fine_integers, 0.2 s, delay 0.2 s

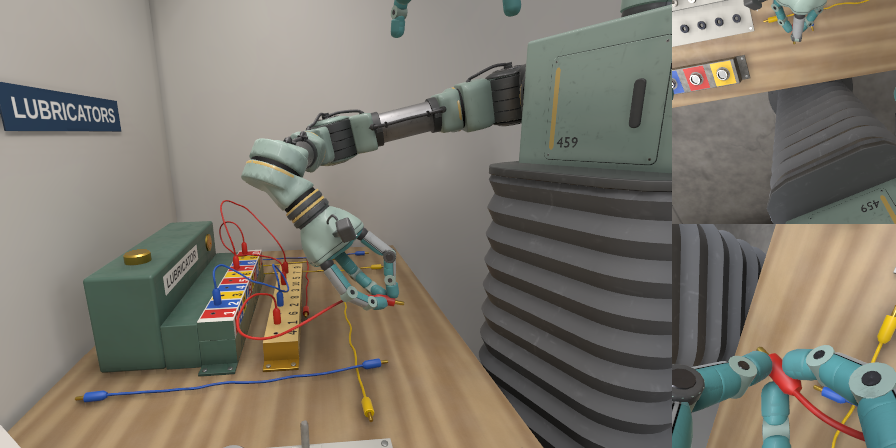R 427 -76 150, -51 35 -78, 66 -42 -62, 11, tips 0 -18 147, 13 0 145, -11 0 142. L 382 -22 519, 0 0 -100, 0 -100 0, 142, tips 0 82 147, 71 -41 147, -71 -41 147. Base. Camera 688 376 384, -39 -89 -23, -91 40 -3
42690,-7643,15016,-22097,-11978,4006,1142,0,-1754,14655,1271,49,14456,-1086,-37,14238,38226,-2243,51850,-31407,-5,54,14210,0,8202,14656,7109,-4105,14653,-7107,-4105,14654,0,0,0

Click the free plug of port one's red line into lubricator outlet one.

49425,-13623,23761,-25912,-13434,1105,0,0,-1606,14596,-555,-201,13453,595,-218,13295,38205,-2253,51865,-31410,-6,28,14210,0,8202,14656,7110,-4105,14652,-7109,-4106,14652,-3,0,1
